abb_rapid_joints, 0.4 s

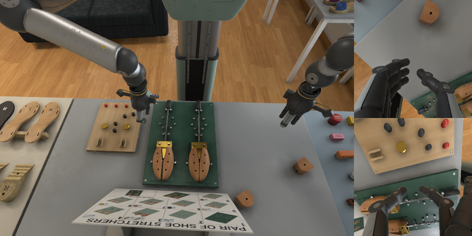R joints 86 48 -121 130 -64 -24 -4, 335 -215 87, 1 1 -100, -99 17 -1, 26, tips 0 -22 145, 23 102 129, 0 21 147, -23 102 129. L joints 99 67 -123 127 -68 -12 -73, 373 326 137, 0 0 -100, 77 -63 0, 15, tips 0 17 145, 23 -16 147, 0 -15 147, -23 -15 147. Torso joints 902. Base. Camera 814 -42 775, -57 -5 -82, -5 100 -2
T_ROB_R: MoveAbsJ [85.8,47.9,-120.7,129.6,-63.8,-23.8,-3.6], vmax, fine, tool0;
T_ROB_R: g_MoveTo 25.9;
T_ROB_R: Set_thumb [0.0,-22.5,145.0];
T_ROB_R: Set_index [23.0,102.1,129.2];
T_ROB_R: Set_middle [0.0,21.1,146.9];
T_ROB_R: Set_ring [-23.0,102.4,128.9];
T_ROB_L: MoveAbsJ [99.0,66.7,-123.2,126.7,-67.6,-12.0,-72.7], vmax, fine, tool0;
T_ROB_L: g_MoveTo 14.9;
T_ROB_L: Set_thumb [0.0,17.2,144.9];
T_ROB_L: Set_index [23.0,-15.8,146.9];
T_ROB_L: Set_middle [0.0,-15.4,147.1];
T_ROB_L: Set_ring [-23.0,-15.5,147.0];
Set_torso [901.8];
Set_base [0.0,0.0,0.0];

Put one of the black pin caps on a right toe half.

T_ROB_R: MoveAbsJ [82.5,70.3,-121.6,132.2,-60.7,-27.0,-20.6], vmax, fine, tool0;
T_ROB_R: g_MoveTo 26.1;
T_ROB_R: Set_thumb [0.0,-22.4,144.9];
T_ROB_R: Set_index [23.0,102.4,128.9];
T_ROB_R: Set_middle [0.0,21.2,146.9];
T_ROB_R: Set_ring [-23.0,102.3,129.0];
T_ROB_L: MoveAbsJ [98.9,66.5,-123.3,126.5,-67.5,-12.0,-72.8], vmax, fine, tool0;
T_ROB_L: g_MoveTo 14.7;
T_ROB_L: Set_thumb [0.0,17.1,144.9];
T_ROB_L: Set_index [23.0,-15.5,146.8];
T_ROB_L: Set_middle [0.0,-15.3,147.0];
T_ROB_L: Set_ring [-23.0,-16.0,147.0];
